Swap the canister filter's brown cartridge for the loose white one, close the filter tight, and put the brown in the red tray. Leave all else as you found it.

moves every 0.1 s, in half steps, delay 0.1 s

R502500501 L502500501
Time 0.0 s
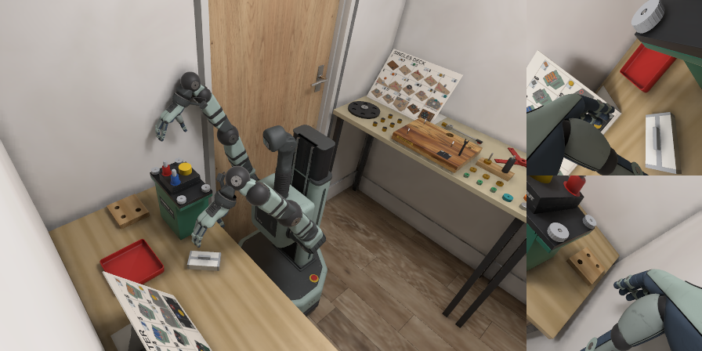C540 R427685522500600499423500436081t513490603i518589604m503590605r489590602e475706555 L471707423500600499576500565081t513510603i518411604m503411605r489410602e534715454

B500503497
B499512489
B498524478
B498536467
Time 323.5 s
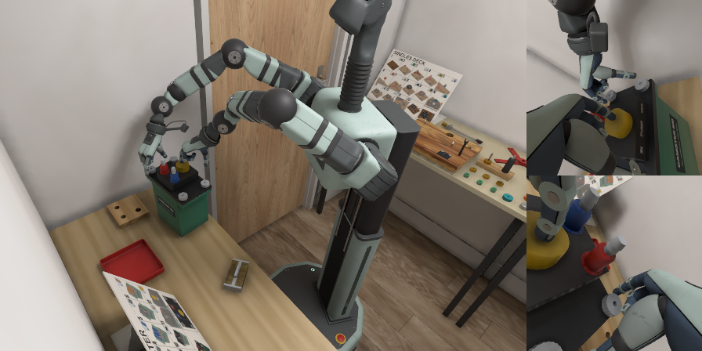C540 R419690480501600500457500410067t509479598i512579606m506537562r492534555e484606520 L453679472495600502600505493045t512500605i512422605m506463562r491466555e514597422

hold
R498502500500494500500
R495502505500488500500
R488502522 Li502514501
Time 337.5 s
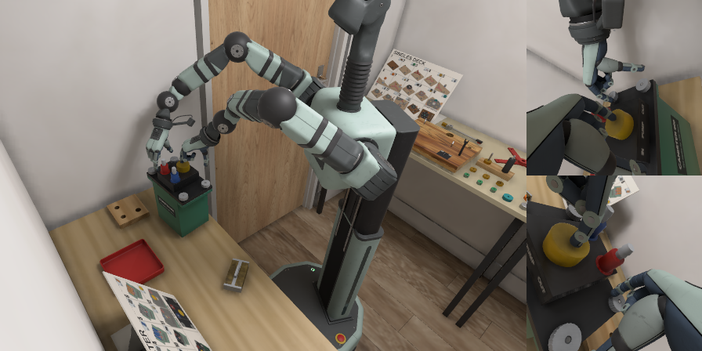C540 R424687482500600500463500407067t509477597i513577606m506537562r492534555e487601521 L453679472495600501600506493045t512500605i513422606m506463562r491466555e515597422

R492498473
R499498487
hold
hold
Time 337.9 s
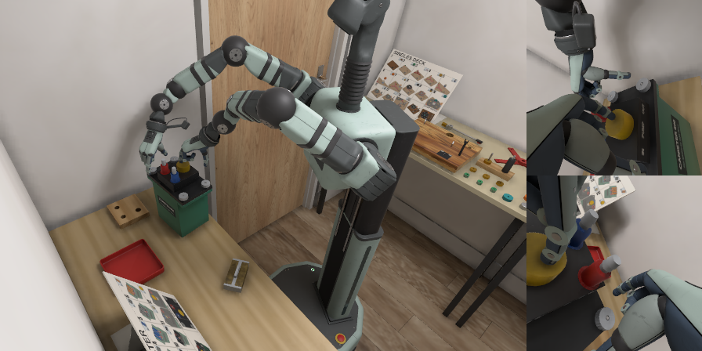C540 R421686476500600500462500407068t509477597i512579606m506537562r492534555e486603518 L453679472495600501600505493045t512500605i513421605m506463562r491466555e515597422

hold
R502500499
Li500500499
R505500497 Li500501500
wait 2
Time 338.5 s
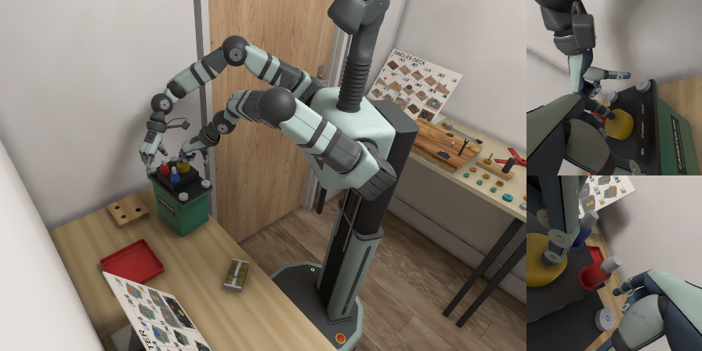C540 R421686476500600500462500407068t509477597i512579606m506537562r492534555e486603518 L453679472495600501600505493046t512500605i513420604m506463562r491466555e515597422

hold
Li500501501
hold
R502496499 L503490497t500497500i500506501
R502490499 L506474493500498498500t500496500i500505500
R504480499 L514462479501490496500t500496500
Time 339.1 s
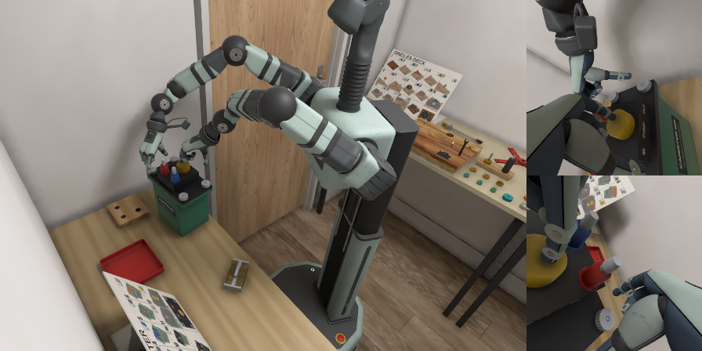C540 R421686476500600500462500407068t509477597i512579606m506537562r492534555e486603518 L453678472495600501600505493043t512499605i512423606m506463562r491466555e515597422

R506474501500502500500 L527458457500478494500t500496500i500503500
R506468508500504500500 L539464442498470493500t500501500i501500500
R509464515502508500500 L543478435499466496500t501487500i501514500m500500499r500500499
R509460523502512500500 L543502435499464498500t500501500i500500499m499500500r500500501
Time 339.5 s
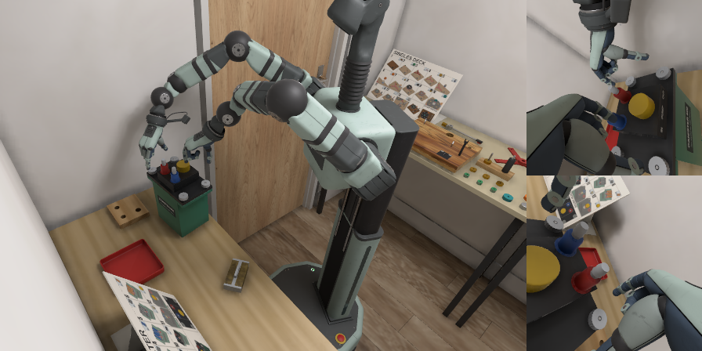C540 R422680478500600500460500408068t509477597i512579606m506537562r492534555e488600518 L459670462499600500599501511038t512496605i513427606m506463562r491466555e520590418

R507458529500514500500 L538530438499464498500t500495500i500505500r500500501
R509458531500514500500 L535548443500464498500t500503500i500495500m500500501r500500501
R508460533500514500500 L534556447500464500500i500497500e478526497
R508458533500516500500 L534558447500464500500
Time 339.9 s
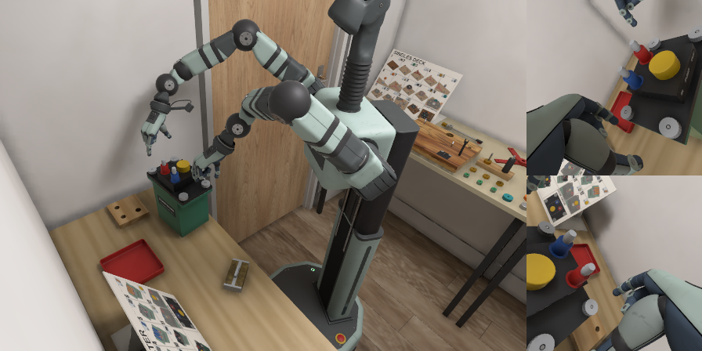C540 R423671484500600500451500413068t509477597i512579606m506537562r492534555e493592521 L467677449500600501593500538032t513492605i513430606m505464562r491466556e520589415

R511458532502516500500 L536560447500464500500
R511458532502516500500 L536560447498464500500e485518519
R511456530500514500500 L536558447498464500500e486520521
R511456532500514500500 L536558449500464500500e480530507
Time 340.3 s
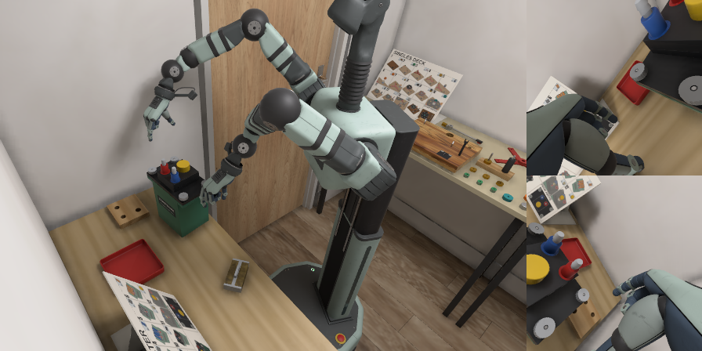C540 R425662491500600500440500420068t509477597i512579606m506537562r492534555e500585525 L474691437500600500579500562035t513493605i513428605m505463563r491466556e516594416

R510458533502516500500 L534560449500464500500
R509460531502516500500 L532558446500464500500
R509460529500514500500 L535558445500464500500e479538503
R509460529500514500500 L536560447500464500500e482534506
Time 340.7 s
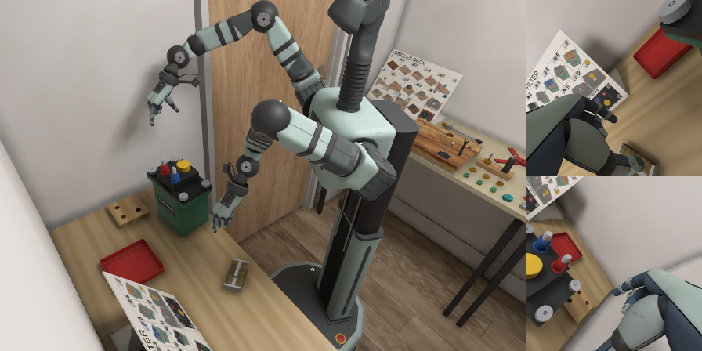C540 R426653499500600500432500427068t509477597i512579606m506537562r492534555e506579527 L481704426500600500559500581035t513493605i513428605m505463563r491466556e511602417

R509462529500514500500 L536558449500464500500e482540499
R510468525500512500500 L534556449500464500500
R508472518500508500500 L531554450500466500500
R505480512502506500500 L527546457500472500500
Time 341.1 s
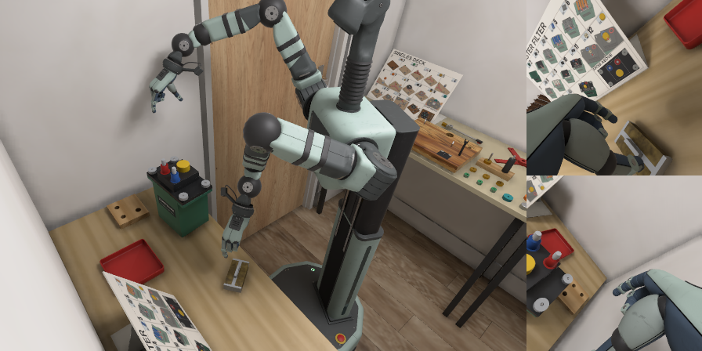C540 R428646505500600500425500434068t509477597i512579606m506537562r492534555e512576530 L489717415500600500534500594035t513493605i513428605m505463563r491466556e507610416

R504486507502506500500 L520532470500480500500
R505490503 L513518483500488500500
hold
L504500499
